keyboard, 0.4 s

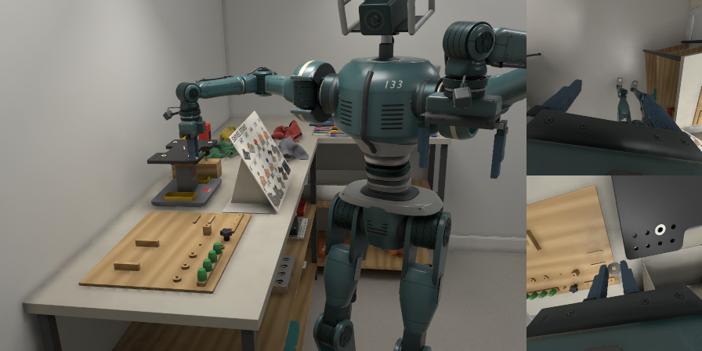R -249 469 1621, 0 100 -1, 17 1 99, 22. L 326 282 846, 0 100 0, -81 0 58, 110. Base. Camera 673, -1 32 95, 100 4 0

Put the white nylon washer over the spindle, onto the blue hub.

R> a29 r10 w84 x15
